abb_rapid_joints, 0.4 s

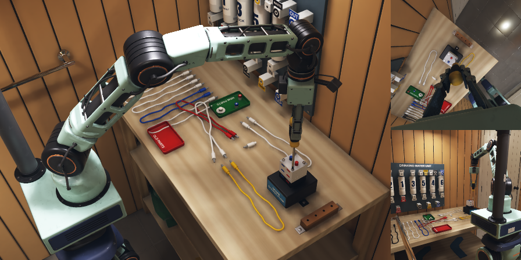R joints 37 38 26 68 -16 77 -154, 575 -220 1158, 0 0 -100, -62 -79 0, 28. Torso joints 444. Base. Camera -28 -877 2037, 30 64 -70, 86 -50 -9
MoveAbsJ [37.2,38.2,26.3,68.1,-16.3,77.0,-154.1], vmax, fine, tool0;
g_MoveTo 28.1;
Set_torso [444.2];
Set_base [0.0,0.0,0.0];

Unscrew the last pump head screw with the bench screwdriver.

MoveAbsJ [35.9,37.4,24.0,67.3,-14.5,78.0,-143.8], vmax, fine, tool0;
g_MoveTo 0.0;
Set_base [-0.1,0.1,0.0];
